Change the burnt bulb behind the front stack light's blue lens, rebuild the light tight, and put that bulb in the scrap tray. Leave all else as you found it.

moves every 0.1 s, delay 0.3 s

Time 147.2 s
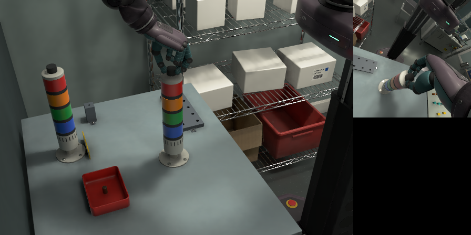C537 R496632476500600501600500503018t516529624i523563625m505562624r490543555l478542551e540532457

hold
hold
hold
hold
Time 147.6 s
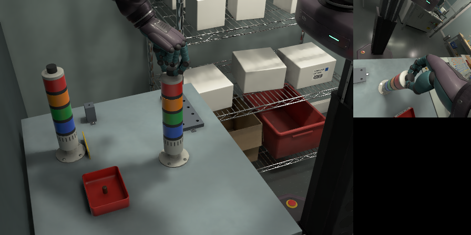C537 R496632476500600501594500466018t515529624i523562625m505562624r490543555l478542551e541547445

Rt503520493i499490497m500494497
Rt501509498i500496499m500497499
R502500501500498500500t500499500i500501500m500501500
R502500501500495500500t500497500i499503500m500502500
R501500501500488500500t500496500i499505500m500505500
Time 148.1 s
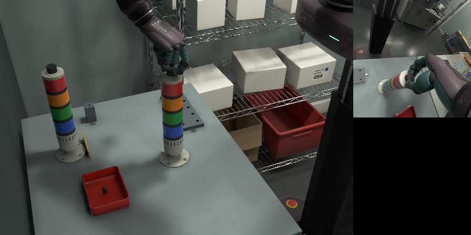C537 R496632476500600500593500464018t515529624i523563625m505562624r490543555l478542551e541550443

R501500501500481500500t500495500i500507500m500508500r500499502l500499501
R501499501500469500500t500495500m501507501r500498506l501498505e508507488
R501499501500457500500t500497500r500498505l500499504
R501499501500445500500t500499500r500497504l501499506
